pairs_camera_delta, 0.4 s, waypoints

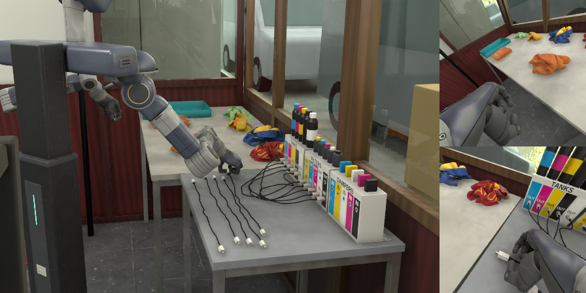R 39 110 2085, -9 79 60, 97 -6 22, 7, tips 17 31 107, 18 63 108, 7 44 74, -10 40 66, -22 39 60. L -438 -106 2173, 25 94 23, -16 27 -95, 7, tips 18 -31 106, 18 -63 108, 7 -44 74, -10 -40 66, -21 -40 59. Base. Camera 692, 0 -96 -28

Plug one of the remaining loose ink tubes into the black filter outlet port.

R: position x=+0 y=+14 z=+6 rotation rx=+0.1 ry=+0.2 rz=+0.0 grip=-7 thumb thumb_x=+0 thumb_y=+5 thumb_z=+0 index index_x=+1 index_y=-8 index_z=+0 middle middle_x=+0 middle_y=+1 middle_z=-1 ring ring_x=+0 ring_y=+0 ring_z=-1 little little_x=+0 little_y=+0 little_z=+0 | L: position x=+0 y=+0 z=+0 rotation rx=+0.1 ry=+0.0 rz=+0.0 grip=-1 thumb thumb_x=+0 thumb_y=+1 thumb_z=+0 index index_x=+0 index_y=+0 index_z=+1 middle middle_x=+0 middle_y=+0 middle_z=-1 ring ring_x=+0 ring_y=+0 ring_z=+0 little little_x=+0 little_y=+0 little_z=+0 | base forward=+0 left=+0 turn_left=+0.0
